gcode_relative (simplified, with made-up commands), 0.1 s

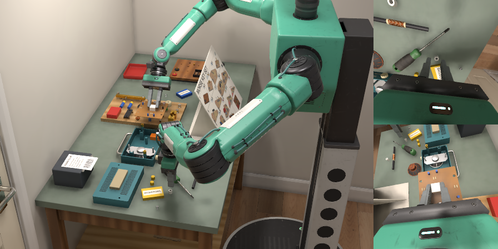R 597 -161 132, 7 70 -71, 99 -11 0, 23. L 474 217 55, 0 0 -100, 11 99 0, 26. Base. Camera 278 1639 1245, 8 -83 -55, -99 -10 0

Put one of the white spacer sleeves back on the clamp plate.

T1 G91 G1 X0.0 Y0.0 Z0.0 A0.0 B0.0 C0.0 S0.0
T2 G91 G1 X0.9 Y1.1 Z-6.0
